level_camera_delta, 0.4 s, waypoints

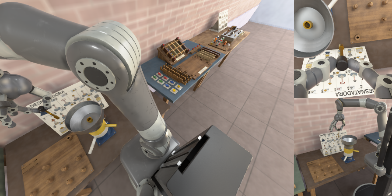R -470 371 221, -4 100 -2, -84 -4 -54, 16, tips 0 -23 175, 30 95 176, 0 17 177, -30 95 176. Base. Camera 793, 0 80 59, 100 0 0

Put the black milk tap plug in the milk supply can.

R603490522501500499485t500509497i500500500m500487495r500500500 B500500500
